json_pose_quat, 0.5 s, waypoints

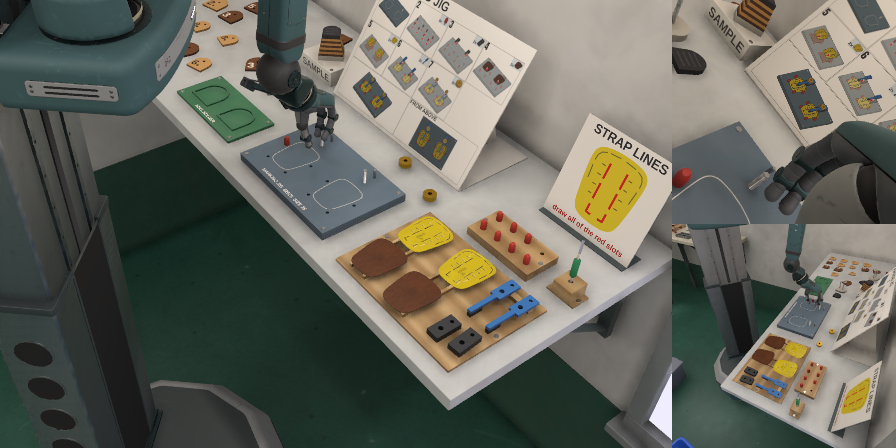R 293 379 890, 0 0 -100, 56 83 0, 21, tips 15 29 124, 24 65 126, 7 65 125. Base. Camera 444 -887 1823, -6 74 -67, 100 10 2
{"arm": {"position": [0.293, 0.379, 0.890], "rotation": [0.001, -0.290, -0.957, 0.000], "gripper": 0.021, "thumb": [0.015, 0.029, 0.124], "index": [0.024, 0.065, 0.126], "middle": [0.007, 0.065, 0.125]}, "base": [0.000, 0.000, 0.000]}

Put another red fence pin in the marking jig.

{"arm": {"position": [0.468, 0.268, 0.890], "rotation": [0.000, -0.487, -0.873, 0.000], "middle": [0.007, 0.066, 0.125]}}
